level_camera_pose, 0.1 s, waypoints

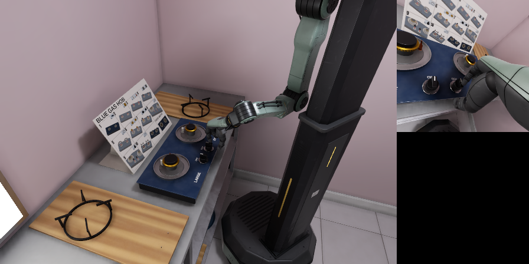R 82 745 897, -3 100 2, -63 -3 78, 25, tips 19 25 149, 19 86 150, 8 52 90, -13 48 80. Base. Camera 865, 1 61 80, 100 -1 0
R521686474497600502437497578025t500500500i500500500m500500500r500500500 B500500500

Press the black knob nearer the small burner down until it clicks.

R521690474499600501437498578026i500501501 B500500501
